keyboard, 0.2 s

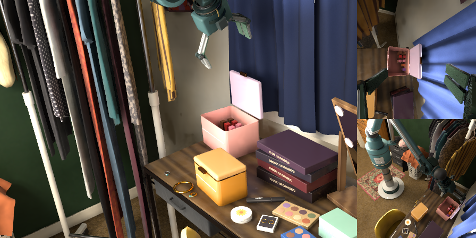R 123 408 1464, 27 85 46, 81 -46 36, 164. Camera 1560, -5 40 91, 99 12 0

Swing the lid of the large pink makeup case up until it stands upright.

esc
